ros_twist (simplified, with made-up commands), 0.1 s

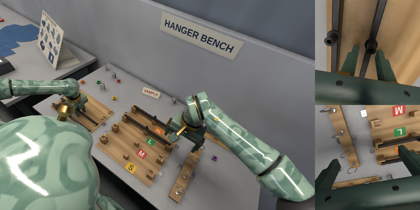R 460 -118 250, 0 0 -100, 0 100 0, 110. L 397 455 15, 0 0 -100, 100 0 0, 32. Base. Camera 164 -121 751, 59 26 -76, 54 -83 14

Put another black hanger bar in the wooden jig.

right_twist: {linear: {x: 0.000, y: 0.000, z: 0.000}, angular: {x: 0.00, y: 0.00, z: 0.00}}
right_gripper: {position: 0.110}
left_twist: {linear: {x: 0.004, y: 0.002, z: 0.003}, angular: {x: -0.02, y: 0.01, z: -0.02}}
left_gripper: {position: 0.000}
cmd_vel: {linear: {x: 0.000, y: 0.000}, angular: {z: 0.00}}
